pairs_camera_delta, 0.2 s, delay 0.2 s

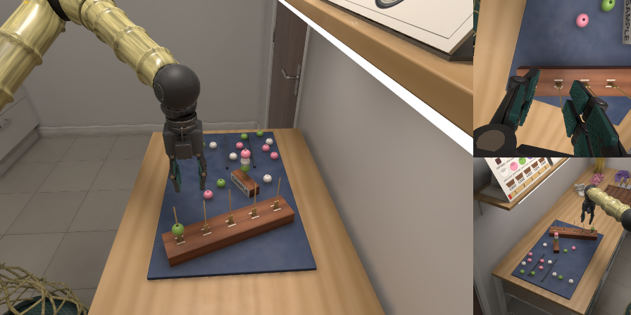R -113 52 670, 0 81 58, 99 -7 9, 44. Base. Camera 647, 0 -80 -59

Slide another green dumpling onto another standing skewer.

position x=+19 y=-19 z=+63 rotation rx=+0.2 ry=+14.0 rz=+10.3 | base forward=+0 left=+0 turn_left=+0.0
